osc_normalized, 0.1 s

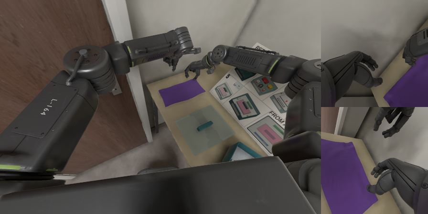R 604 -249 893, 1 1 -100, 65 76 2, 28, tips 13 19 104, 20 60 105, 5 60 105, -8 34 56, -18 33 50. L 610 -132 973, 1 0 -100, -99 -10 -1, 28, tips 13 -19 104, 20 -59 105, 5 -60 105, -8 -34 55, -18 -33 50. Base. Camera 124 -11 1354, 54 -7 -84, -12 -99 0

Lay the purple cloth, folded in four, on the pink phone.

[-0.020, 0.023, 0.007, -0.001, -0.001, 0.107, 0.28, 0.000, 0.000, 0.000, 0.000, 0.000, 0.000, 0.000, 0.000, 0.000, 0.000, 0.000, 0.000, 0.000, 0.000, 0.000, 0.000, 0.000, 0.000, 0.000, 0.000, 0.000, 0.30, 0.000, 0.000, 0.000, 0.000, 0.000, 0.000, 0.000, 0.000, 0.000, 0.000, 0.000, 0.000, 0.000, 0.000, 0.000, 0.000, 0.000, 0.000]
